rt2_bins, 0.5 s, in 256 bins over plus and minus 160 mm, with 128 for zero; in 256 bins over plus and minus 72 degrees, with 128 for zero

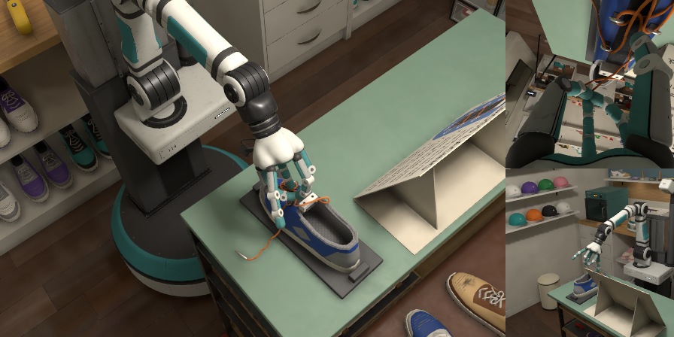R 654 -22 178, 65 -9 -76, 54 76 37, 0, tips 0 -6 135, 89 -29 145, 4 4 136, -7 5 134, -89 -29 145. Base. Camera 1087 -420 1114, -48 33 -81, 66 75 -8

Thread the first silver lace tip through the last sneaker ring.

0 128 128 128 128 128 128 255 128 128 128 128 128 128 128 128 128 128 128 128 128 128 128 128 128 128
